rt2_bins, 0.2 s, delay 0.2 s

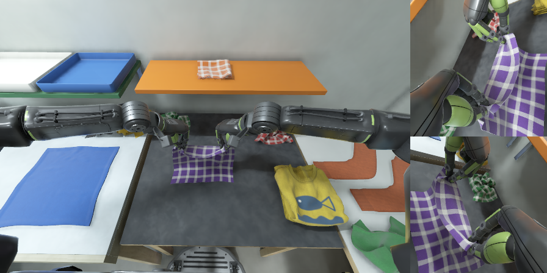R 464 -64 148, 0 0 -100, 71 70 -1, 0, tips 16 40 125, 25 50 125, 9 51 126, -10 43 56, -22 41 51. L 463 99 145, 0 1 -100, -70 72 1, 0, tips 16 -42 125, 25 -53 126, 4 -48 126, -10 -43 56, -22 -42 51. Base. Camera 102 2 612, 66 1 -75, 2 -100 0

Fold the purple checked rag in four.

0 143 128 117 128 128 128 255 128 128 128 128 129 129 128 128 128 128 128 128 128 128 128 144 128 116 128 128 128 255 128 128 128 128 128 128 128 128 128 128 128 128 128 128 128 128 128 128
